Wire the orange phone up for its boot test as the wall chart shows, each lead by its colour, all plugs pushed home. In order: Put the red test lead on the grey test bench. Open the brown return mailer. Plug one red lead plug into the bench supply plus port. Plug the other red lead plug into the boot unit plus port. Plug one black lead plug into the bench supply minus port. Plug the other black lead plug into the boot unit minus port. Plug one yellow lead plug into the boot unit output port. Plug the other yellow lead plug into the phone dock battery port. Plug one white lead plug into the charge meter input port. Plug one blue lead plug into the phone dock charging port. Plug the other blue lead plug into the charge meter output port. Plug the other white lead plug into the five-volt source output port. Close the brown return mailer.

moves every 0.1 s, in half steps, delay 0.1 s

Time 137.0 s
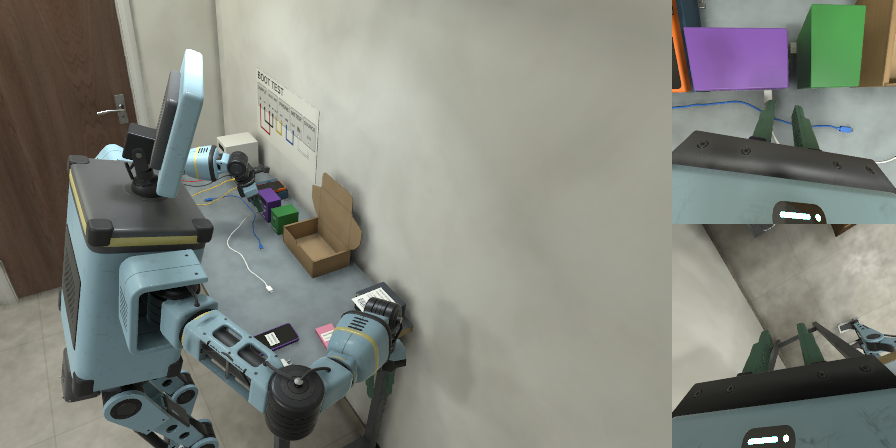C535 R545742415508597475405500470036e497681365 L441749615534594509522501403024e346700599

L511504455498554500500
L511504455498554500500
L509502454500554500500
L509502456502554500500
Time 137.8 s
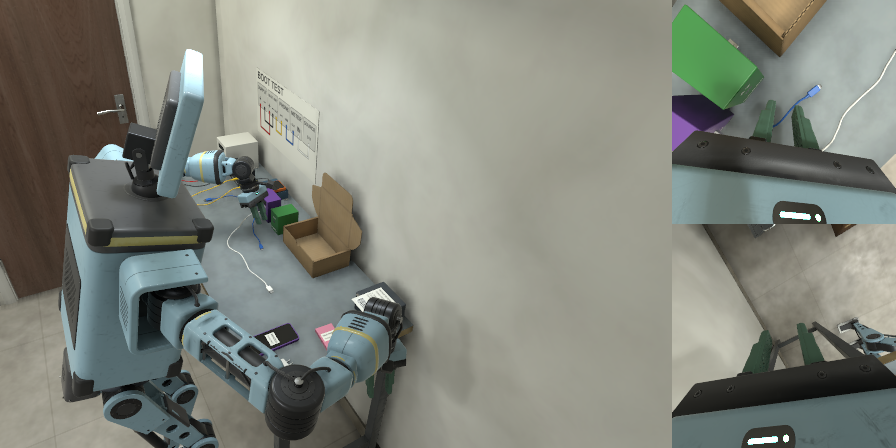C535 R545742415508597475405500469036e497681365 L446751595529594480443501418024e354704598

L507504456500554502500
L507506456500554500500
L507514456502554500500e534508498
L506526460502550500500
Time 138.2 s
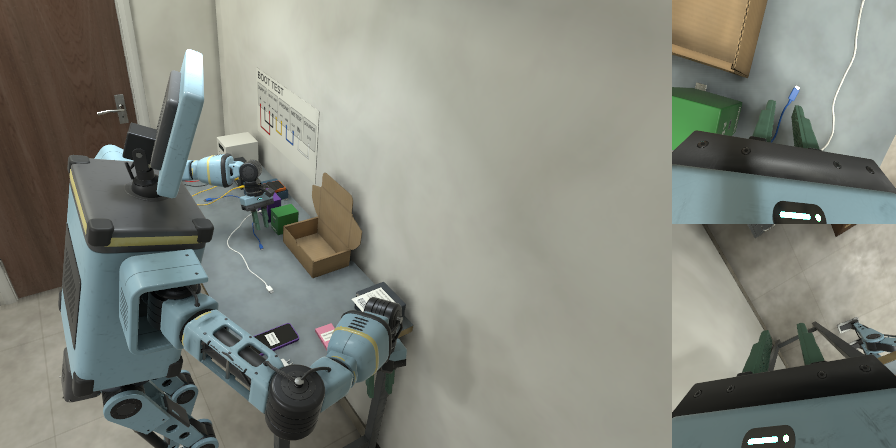C535 R545742415508597475405500469036e497681365 L447752585518594470415500448024e362706598

L504542472500536500500
L503552484500522500500
L500538492500510500500
hold
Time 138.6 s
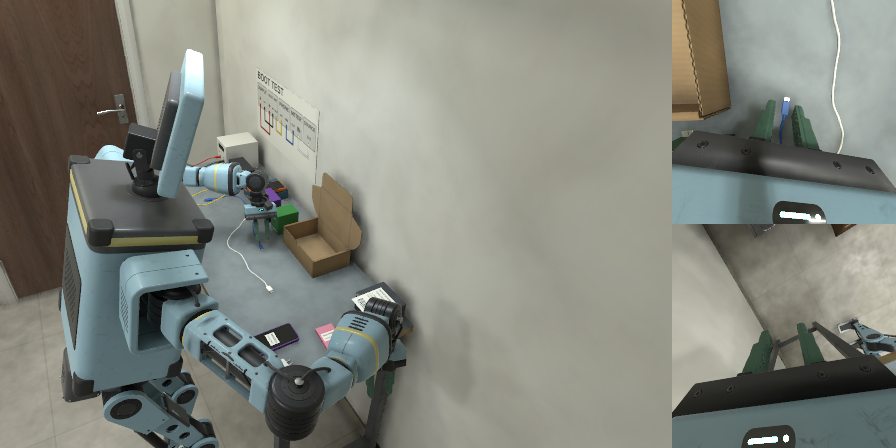C535 R545742415508597475405500469036e497681365 L448761580510594467405500470024e366710596

L500500500
hold
hold
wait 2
L494506506500492500500
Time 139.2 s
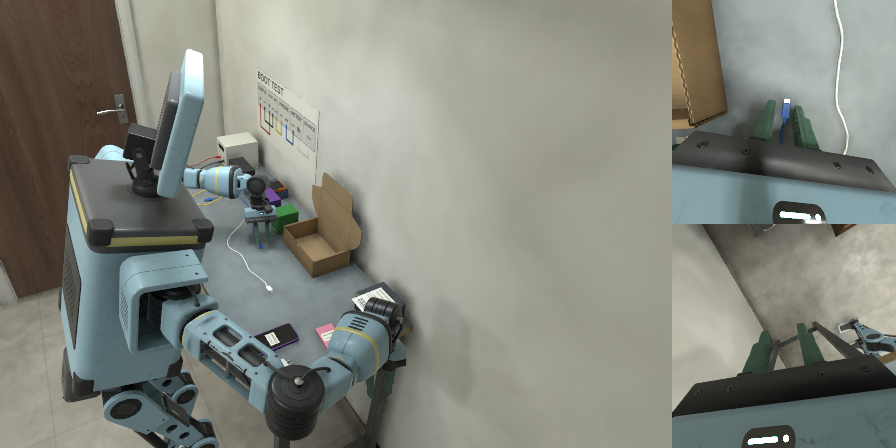C535 R545742415508597475405500469036e497681365 L448762579510594467405500470024e366710596

L487514509500484500500
L488520507500488500500
L494522504500494500500
L500520500
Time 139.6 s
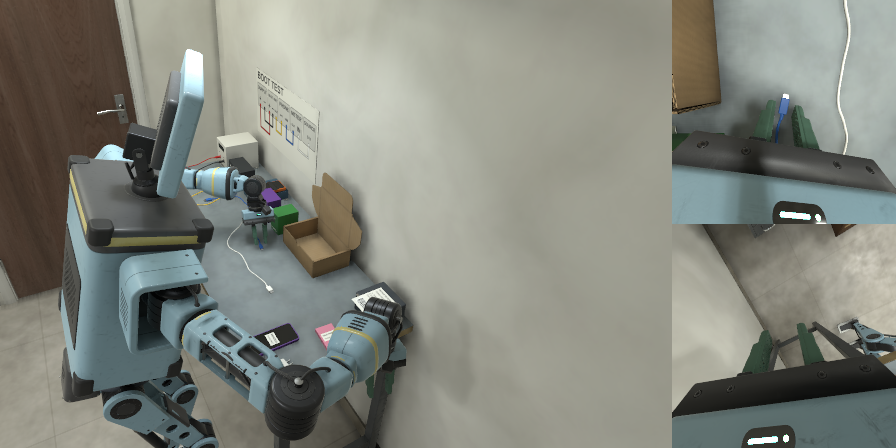C535 R545742415508597475405500469036e497681365 L446766581513594468407500462024e362711596

L502516500
L500508500
hold
hold
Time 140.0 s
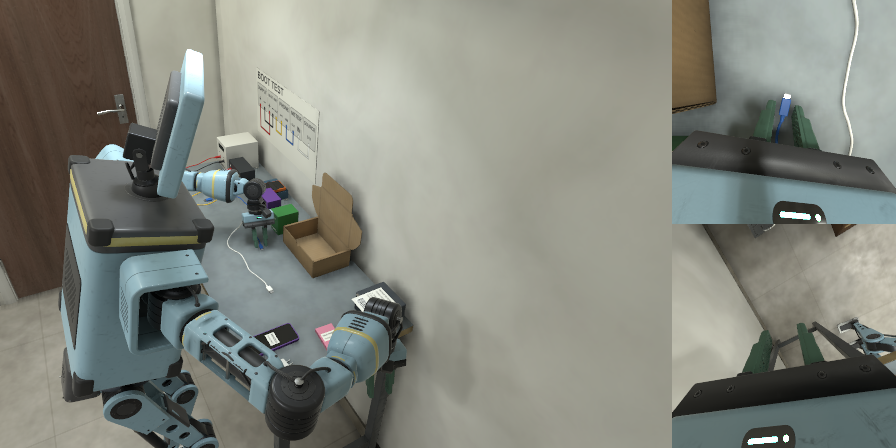C535 R545742415508597475405500469036e497681365 L446768581513594468407500462024e363712596

hold
hold
L500502500
L500506500
L500510500
L500500500
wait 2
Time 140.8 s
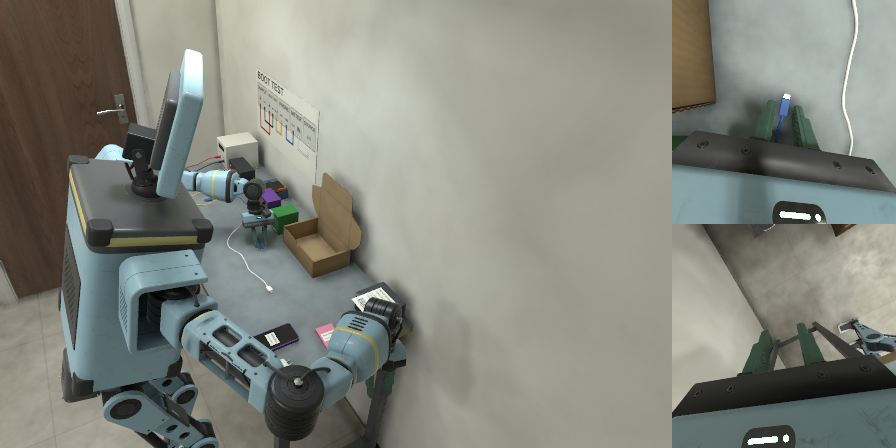C535 R545742415508597475405500469036e497681365 L446768581513594468407500462024e363712596

hold
hold
hold
L500500500500500500476
hold
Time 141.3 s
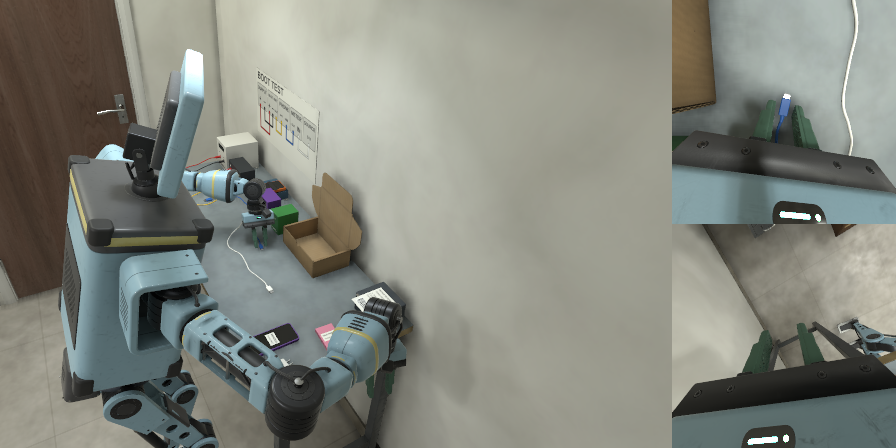C535 R545742415508597475405500469036e497681365 L446768581513594468407500462024e362712596

hold
hold
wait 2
L504478492
L511460483498498500500
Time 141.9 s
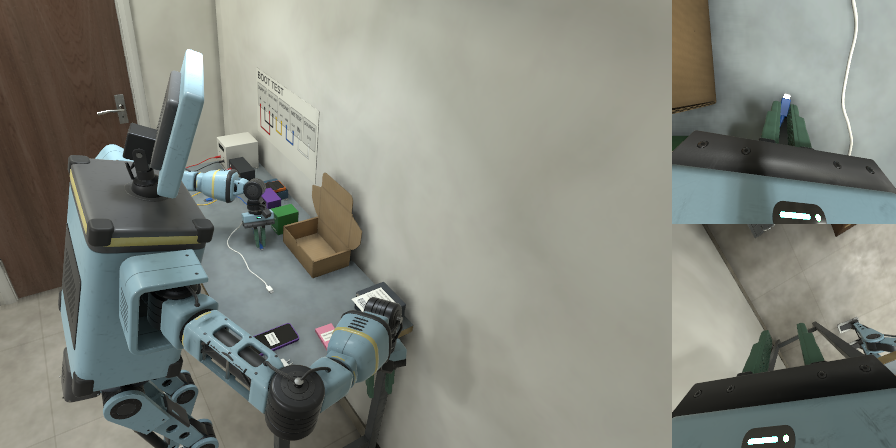C535 R545742415508597475405500469036e497681365 L446768581513594468407500462011e362712596

L522462469496496498500
L529478458494496498500
L533486452492496498500
L535488450492494498500
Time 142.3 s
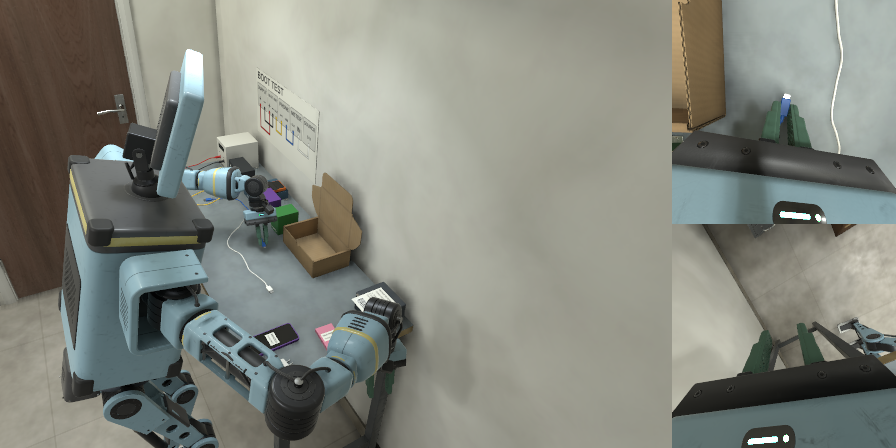C535 R545742415508597475405500469036e497681365 L451760573515593466408500460011e367712595

L539476444492494496500
L544462437490492495500
L551460427488492495500
L559464415486490493500
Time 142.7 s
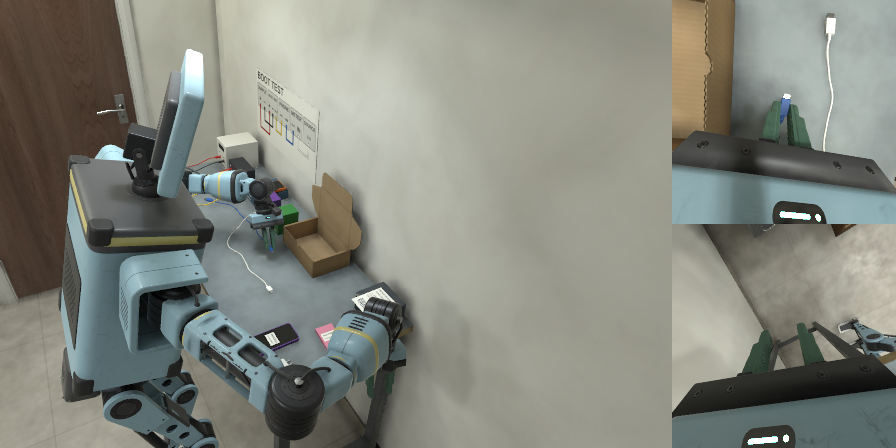C535 R545742415508597475405500469036e497681365 L460754560520590460411500455011e376715593

L566472408487490491500
L568474404487488491500e562516472
L564468410487486491500
L561456416487486491500
